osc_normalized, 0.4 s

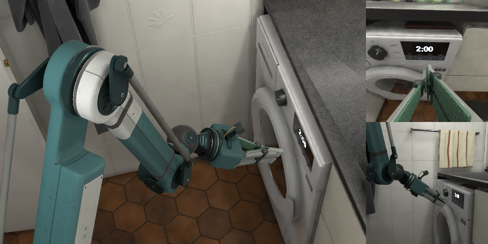R 801 -133 767, 59 -58 -56, -70 -71 0, 0. Camera -56 -512 2229, 46 37 -81, 54 -84 -8

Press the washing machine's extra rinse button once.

[0.016, -0.027, -0.030, 0.000, 0.000, 0.000, 1.00]
